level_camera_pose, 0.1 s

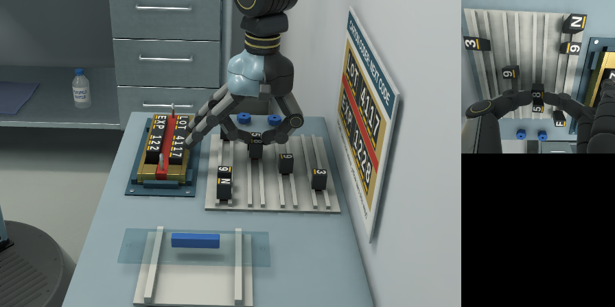R 57 521 903, -1 100 -2, -100 -1 3, 16, tips 0 -22 158, 30 119 162, 0 18 160, -30 119 162. Base. Camera 572, 1 52 85, 100 -2 0
R514630476499600498400499503016t500500500i500500500m500500500r500500500 B500500500

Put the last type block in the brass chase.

R511621475499600498400499503002t500504498i500493505m500495498r500492506
